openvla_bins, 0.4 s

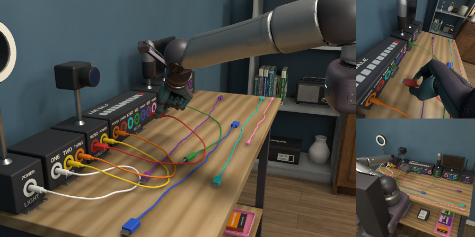R -48 -16 1010, -41 79 45, 38 -30 88, 6, tips 15 32 124, 15 61 126, 7 45 63, -10 43 56, -22 42 51. Base. Camera 1196, 0 -95 -32

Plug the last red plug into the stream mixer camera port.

93 148 136 128 128 128 0 129 137 124 130 120 124 128 128 128 128 128 128 128 128 128 128 128 128
